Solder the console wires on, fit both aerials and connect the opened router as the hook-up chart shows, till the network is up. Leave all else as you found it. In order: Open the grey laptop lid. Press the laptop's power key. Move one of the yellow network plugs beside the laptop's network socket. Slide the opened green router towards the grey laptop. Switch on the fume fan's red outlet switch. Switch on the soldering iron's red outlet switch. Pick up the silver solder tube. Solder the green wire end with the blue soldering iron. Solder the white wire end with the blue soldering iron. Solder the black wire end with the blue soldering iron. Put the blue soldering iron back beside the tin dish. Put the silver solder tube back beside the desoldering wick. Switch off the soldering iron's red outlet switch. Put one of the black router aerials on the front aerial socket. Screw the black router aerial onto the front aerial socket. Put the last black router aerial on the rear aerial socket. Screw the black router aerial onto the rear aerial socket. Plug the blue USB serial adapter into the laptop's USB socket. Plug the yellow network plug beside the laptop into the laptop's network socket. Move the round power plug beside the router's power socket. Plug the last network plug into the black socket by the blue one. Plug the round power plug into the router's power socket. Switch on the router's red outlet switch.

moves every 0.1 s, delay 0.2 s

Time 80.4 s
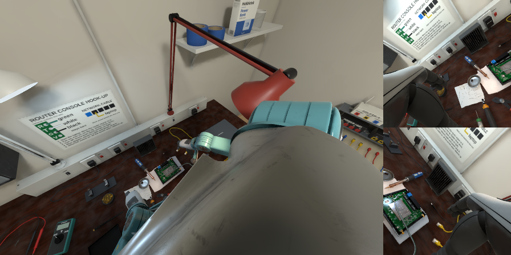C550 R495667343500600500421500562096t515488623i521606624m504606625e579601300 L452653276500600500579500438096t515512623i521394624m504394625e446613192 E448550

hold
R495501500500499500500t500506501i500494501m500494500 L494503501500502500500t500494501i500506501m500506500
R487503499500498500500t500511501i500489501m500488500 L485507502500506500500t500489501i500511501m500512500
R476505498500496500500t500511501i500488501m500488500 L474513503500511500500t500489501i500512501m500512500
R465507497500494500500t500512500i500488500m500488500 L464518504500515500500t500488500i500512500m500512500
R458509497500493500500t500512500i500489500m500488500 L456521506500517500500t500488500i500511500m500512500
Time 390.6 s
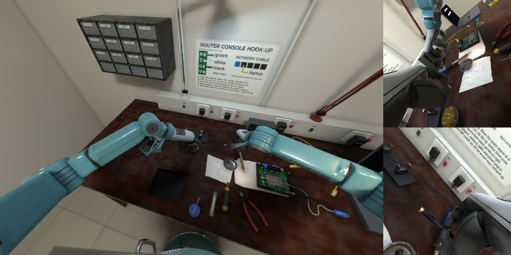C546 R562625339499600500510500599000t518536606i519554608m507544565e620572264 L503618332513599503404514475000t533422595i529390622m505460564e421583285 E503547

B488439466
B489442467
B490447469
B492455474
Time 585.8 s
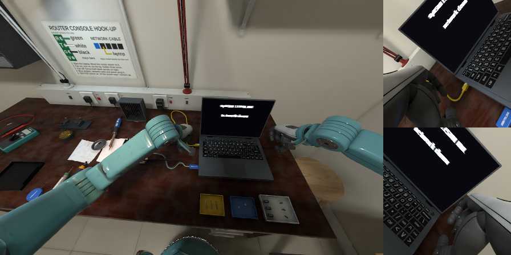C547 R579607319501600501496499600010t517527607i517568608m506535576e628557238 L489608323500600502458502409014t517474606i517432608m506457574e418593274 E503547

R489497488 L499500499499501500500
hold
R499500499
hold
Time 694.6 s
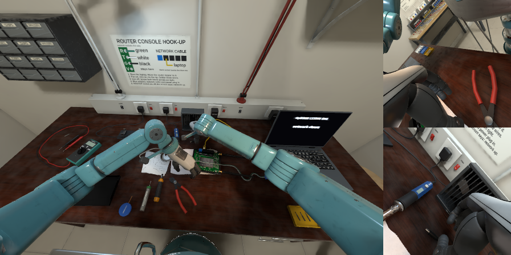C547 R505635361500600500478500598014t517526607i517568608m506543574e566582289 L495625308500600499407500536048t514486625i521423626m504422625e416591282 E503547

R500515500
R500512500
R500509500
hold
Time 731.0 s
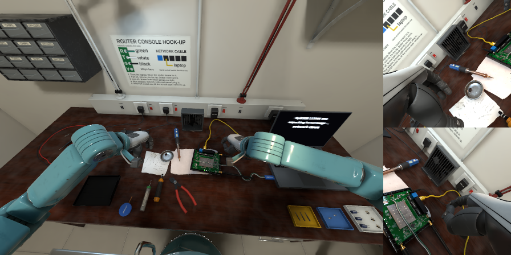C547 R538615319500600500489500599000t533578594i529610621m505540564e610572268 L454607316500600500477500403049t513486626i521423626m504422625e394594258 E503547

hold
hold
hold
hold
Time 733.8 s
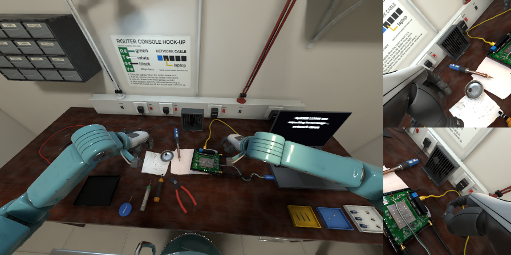C547 R538615319500600500489500599000t533578594i529610621m505540564e610572268 L454607316500600500477500403049t513486626i521423626m504422625e394594258 E503547

hold
hold
hold
hold
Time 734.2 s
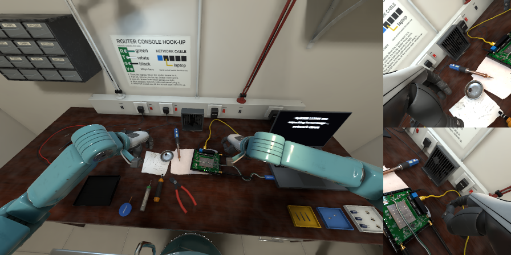C547 R538615319500600500489500599000t533578594i529610621m505540564e610572268 L454607316500600500477500403049t513486626i521423626m504422625e394594258 E503547

hold
hold
hold
hold
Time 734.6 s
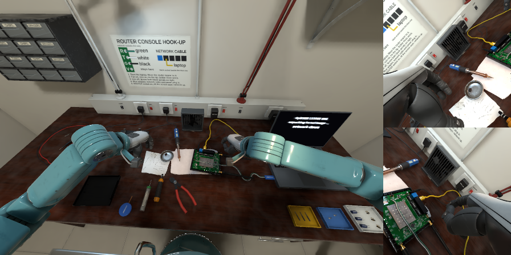C547 R538615319500600500489500599000t533578594i529610621m505540564e610572268 L454607316500600500477500403049t513486626i521423626m504422625e394594258 E503547

hold
hold
hold
hold
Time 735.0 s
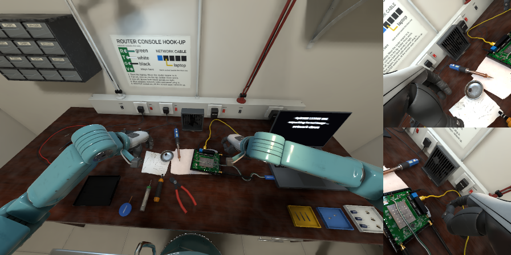C547 R538615319500600500489500599000t533578594i529610621m505540564e610572268 L454607316500600500477500403049t513486626i521423626m504422625e394594258 E503547

hold
hold
hold
hold
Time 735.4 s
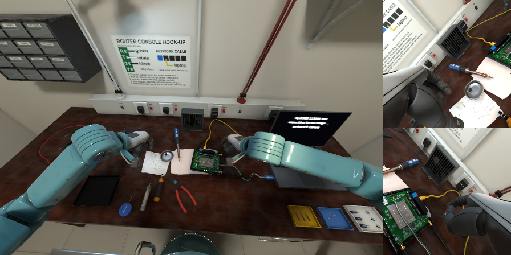C547 R538615319500600500489500599000t533578594i529610621m505540564e610572268 L454607316500600500477500403049t513486626i521423626m504422625e394594258 E503547

hold
hold
hold
hold
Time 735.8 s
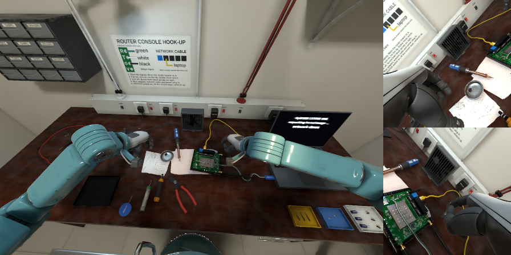C547 R538615319500600500489500599000t533578594i529610621m505540564e610572268 L454607316500600500477500403049t513486626i521423626m504422625e394594258 E503547

hold
hold
hold
hold
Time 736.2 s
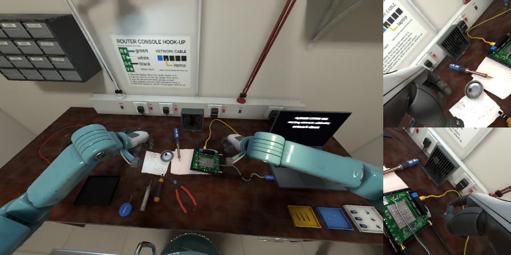C547 R538615319500600500489500599000t533578594i529610621m505540564e610572268 L454607316500600500477500403049t513486626i521423626m504422625e394594258 E503547

hold
hold
hold
hold
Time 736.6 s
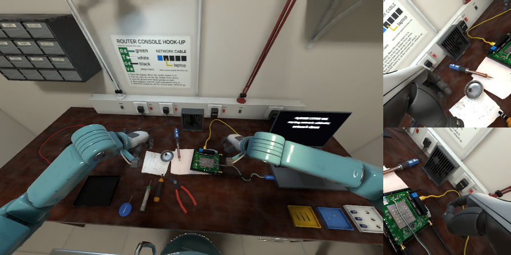C547 R538615319500600500489500599000t533578594i529610621m505540564e610572268 L454607316500600500477500403049t513486626i521423626m504422625e394594258 E503547

hold
hold
hold
hold
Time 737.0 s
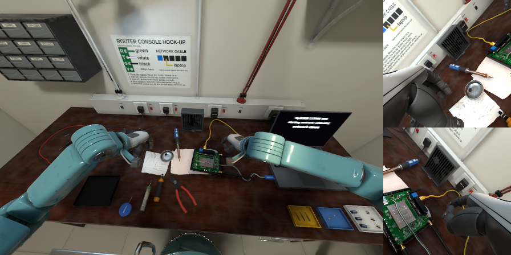C547 R538615319500600500489500599000t533578594i529610621m505540564e610572268 L454607316500600500477500403049t513486626i521423626m504422625e394594258 E503547

hold
hold
hold
hold
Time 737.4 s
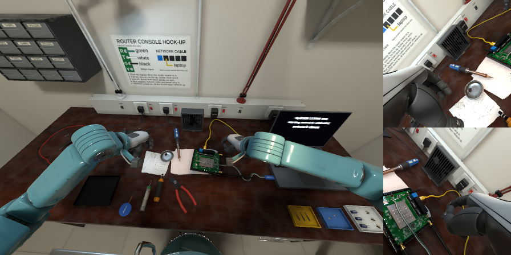C547 R538615319500600500489500599000t533578594i529610621m505540564e610572268 L454607316500600500477500403049t513486626i521423626m504422625e394594258 E503547

hold
hold
hold
hold
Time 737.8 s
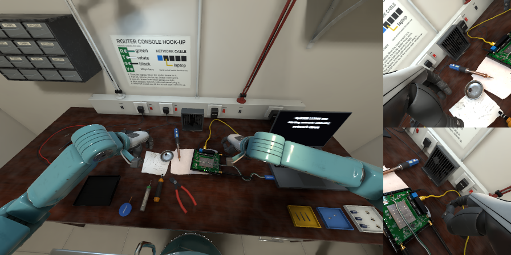C547 R538615319500600500489500599000t533578594i529610621m505540564e610572268 L454607316500600500477500403049t513486626i521423626m504422625e394594258 E503547

hold
hold
hold
hold
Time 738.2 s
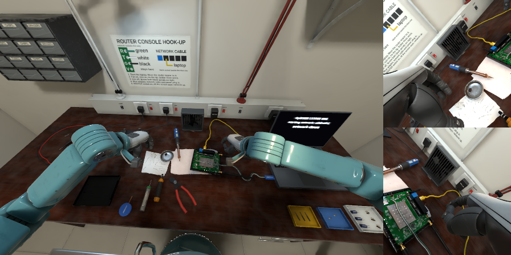C547 R538615319500600500489500599000t533578594i529610621m505540564e610572268 L454607316500600500477500403049t513486626i521423626m504422625e394594258 E503547

hold
hold
hold
hold
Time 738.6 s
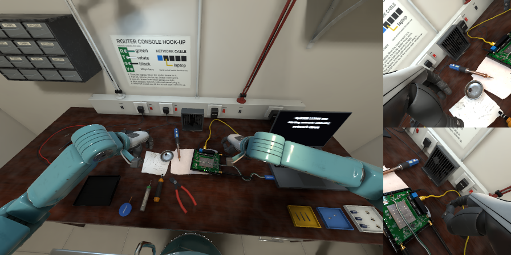C547 R538615319500600500489500599000t533578594i529610621m505540564e610572268 L454607316500600500477500403049t513486626i521423626m504422625e394594258 E503547

hold
hold
hold
hold
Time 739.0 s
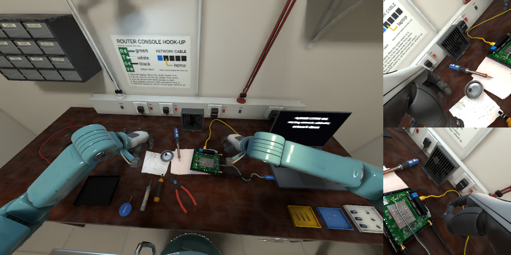C547 R538615319500600500489500599000t533578594i529610621m505540564e610572268 L454607316500600500477500403049t513486626i521423626m504422625e394594258 E503547

hold
hold
hold
hold
